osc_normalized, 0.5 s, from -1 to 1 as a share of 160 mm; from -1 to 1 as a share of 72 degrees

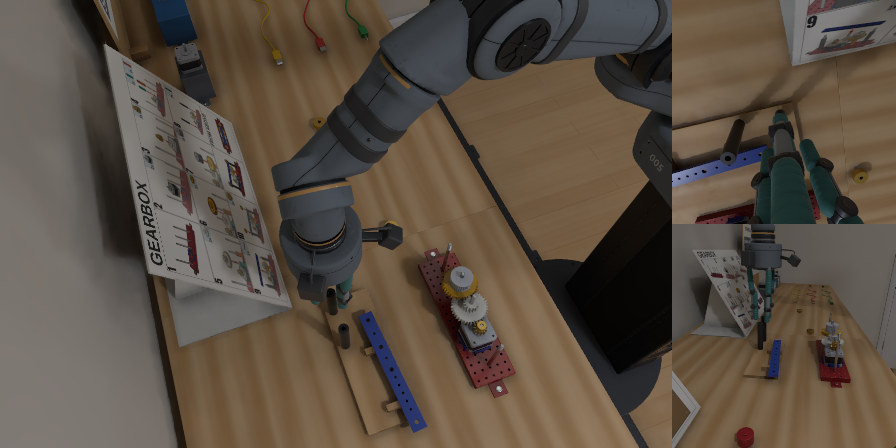R 607 -66 90, -1 -1 -100, 51 -86 0, 32. Base. Camera 666 251 868, -12 -48 -87, -95 32 -5

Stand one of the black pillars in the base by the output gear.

[0.000, 0.001, -0.051, 0.003, -0.001, 0.000, 0.50, 0.000, 0.000, 0.000]
